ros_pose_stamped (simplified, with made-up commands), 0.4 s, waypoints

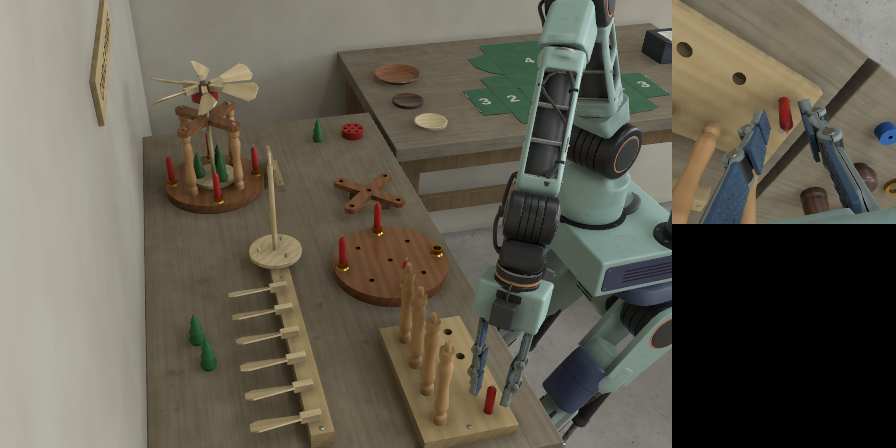R 396 344 74, 14 15 -98, -70 71 0, 36. Base. Camera 823 1000 900, -22 -79 -58, -96 27 -1
pose: {position: {x: 0.3957, y: 0.3443, z: 0.0739}, orientation: {x: -0.378, y: 0.920, z: 0.041, w: 0.095}}
gripper: {position: 0.0359}
base: {forward: 0.0000, left: 0.0000, turn_left: 0.000}

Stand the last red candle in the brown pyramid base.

pose: {position: {x: 0.4001, y: 0.3481, z: 0.0492}, orientation: {x: -0.378, y: 0.920, z: 0.039, w: 0.099}}
base: {forward: 0.0001, left: -0.0001, turn_left: 0.000}
